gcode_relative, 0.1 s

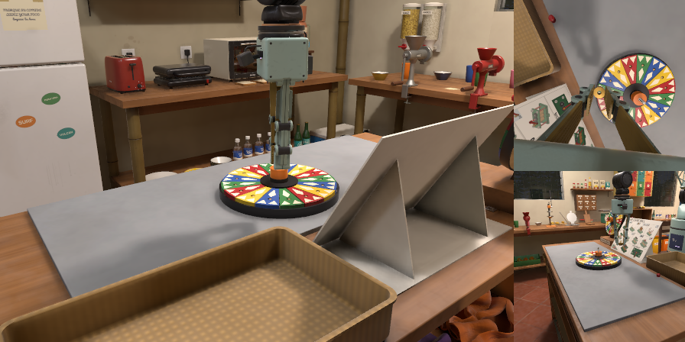R 670 54 157, -1 0 -100, 89 -46 -1, 27. Base. Camera 6 592 431, 76 -55 -34, -59 -81 -1

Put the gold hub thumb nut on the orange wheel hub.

G91 G1 X8.8 Y-6.9 Z0.2 A0.1 B0.0 C8.1 S14.7
